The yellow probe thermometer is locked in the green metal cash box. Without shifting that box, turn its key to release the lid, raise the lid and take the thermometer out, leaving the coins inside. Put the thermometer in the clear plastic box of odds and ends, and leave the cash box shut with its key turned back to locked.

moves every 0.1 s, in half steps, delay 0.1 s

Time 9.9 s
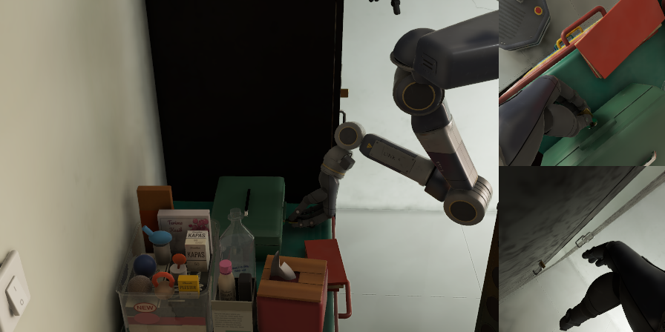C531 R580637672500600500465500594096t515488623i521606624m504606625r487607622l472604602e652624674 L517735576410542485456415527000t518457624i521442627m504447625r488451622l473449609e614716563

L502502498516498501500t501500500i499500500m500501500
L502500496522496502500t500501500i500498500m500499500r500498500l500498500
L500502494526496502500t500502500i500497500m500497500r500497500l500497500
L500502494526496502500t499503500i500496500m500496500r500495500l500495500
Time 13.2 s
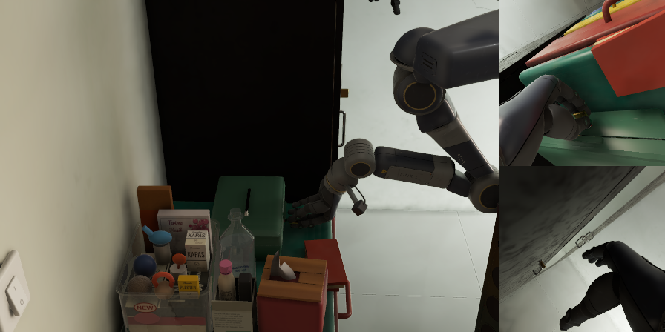C531 R580637672500600500465500594096t515488623i521606624m504606625r487607622l472604602e652624674 L516735575409542501462418458000t514459623i521446625m503444626r488451622l472449609e624710566

L502504496530494498500
L502504496530496498500t506474487i496514493m500513493e500500498
L502504498530496498500
L502504498530494498500t510474488i496511494m500515492
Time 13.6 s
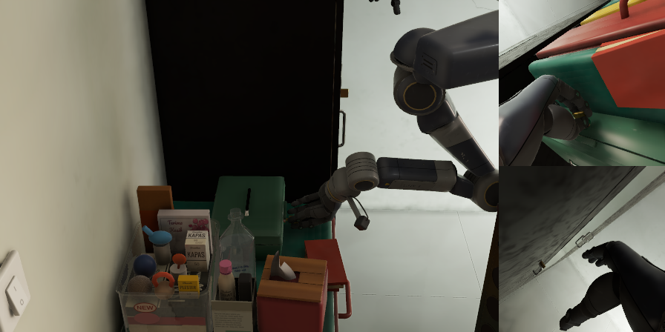C531 R580637672500600500465500594096t515488623i521606624m504606625r487607622l472604602e652624674 L516736574409542507463430439000t511458623i522449624m504443626r488451622l472449609e624710566

L502502498530494496500
L502500498530494496500
L500500500530494496500t513475488i500514494
L500498498530494496500
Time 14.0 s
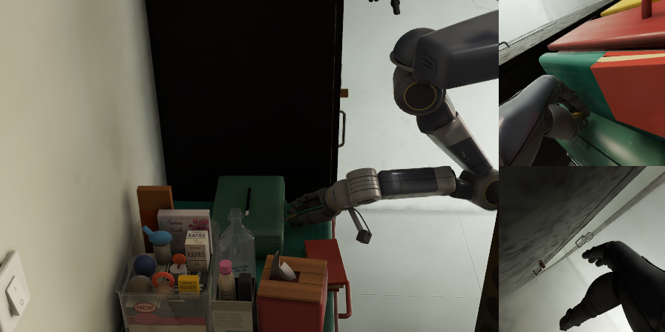C531 R580637672500600500465500594096t515488623i521606624m504606625r487607622l472604602e652624674 L516736574410542512464446424000t510457622i520448624m503443626r487451622l472449609e624711568

L502498498530496496500t514475488
L502500498530494496500
L502500498530494494500
L502500498528494492500t514476488
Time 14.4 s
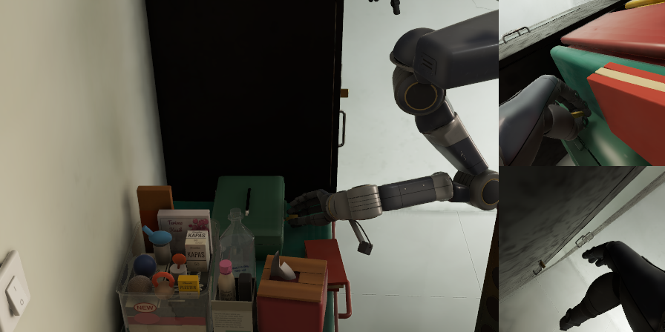C531 R580637672500600500465500594096t515488623i521606624m504606625r487607622l472604602e652624674 L516737575411542518466465413000t511457623i522448625m503442626r488451622l472449609e621712570

L502500498528494492500
L502500498530494492500
L502500498530494492500
L502498498528496492500t515476488m502516491
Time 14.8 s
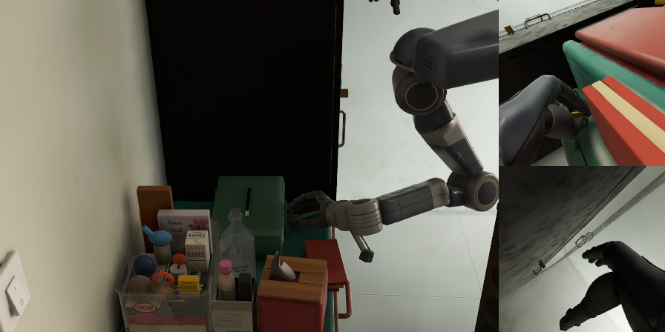C531 R580637672500600500465500594096t515488623i521606624m504606625r487607622l472604602e652624674 L516737575412542523468486406000t511457623i522448625m503443626r488451622l472449609e619714571

L502498500518498495500
hold
hold
hold
Lt515476488i498515493m498517491
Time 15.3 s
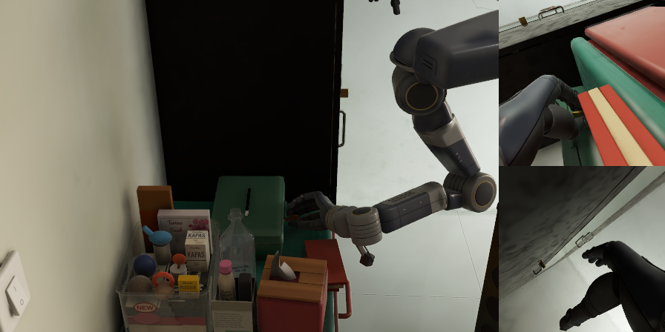C531 R580637672500600500465500594096t515488623i521606624m504606625r487607622l472604602e652624674 L516737575413542526470497405000t513457623i522447625m507443626r488451622l472449609e617715572

L502500498500500500500
L504500500
Li496516492m503512493
Lt496475487i496513494m503508496r500501500l500501500
